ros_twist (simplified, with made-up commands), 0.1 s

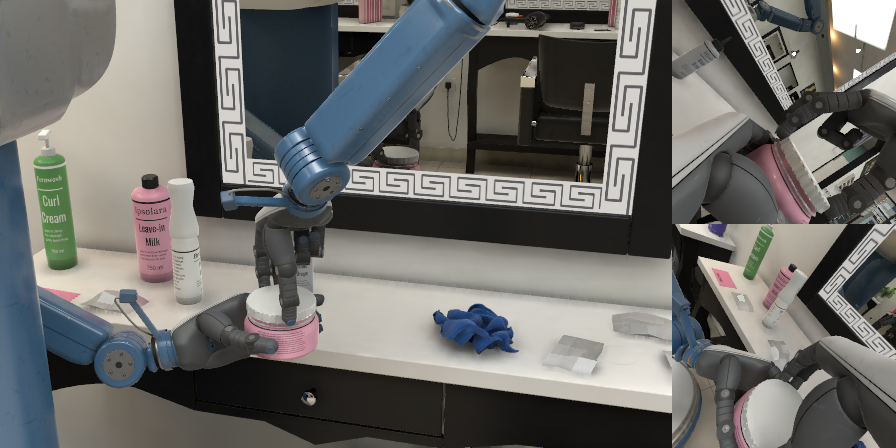R 168 -378 167, -1 2 -100, 86 52 0, 99, tips 20 8 177, 34 127 178, 9 128 178, -14 61 79, -31 60 72. L 166 -391 117, -25 -96 14, -97 24 -6, 110, tips 21 -3 179, 30 -143 179, 5 -126 179, -17 -132 172, -39 -129 154. Camera -983 -801 746, 90 26 -35, 27 -96 -1

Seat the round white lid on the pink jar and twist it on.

right_twist: {linear: {x: -0.001, y: 0.000, z: 0.000}, angular: {x: 0.01, y: 0.03, z: -1.61}}
right_gripper: {position: 0.084}
right_thumb: {thumb_x: 0.000, thumb_y: 0.000, thumb_z: 0.000}
right_index: {index_x: 0.000, index_y: 0.000, index_z: 0.000}
right_middle: {middle_x: 0.000, middle_y: 0.000, middle_z: 0.000}
right_ring: {ring_x: 0.000, ring_y: 0.000, ring_z: 0.000}
right_little: {little_x: 0.000, little_y: 0.000, little_z: 0.000}
left_twist: {linear: {x: -0.001, y: 0.000, z: 0.000}, angular: {x: 0.00, y: 0.00, z: 0.00}}
left_gripper: {position: 0.095}
left_thumb: {thumb_x: 0.000, thumb_y: 0.000, thumb_z: 0.000}
left_index: {index_x: 0.000, index_y: 0.000, index_z: 0.000}
left_middle: {middle_x: 0.000, middle_y: 0.000, middle_z: 0.000}
left_ring: {ring_x: 0.000, ring_y: 0.000, ring_z: 0.000}
left_little: {little_x: 0.000, little_y: 0.000, little_z: 0.000}
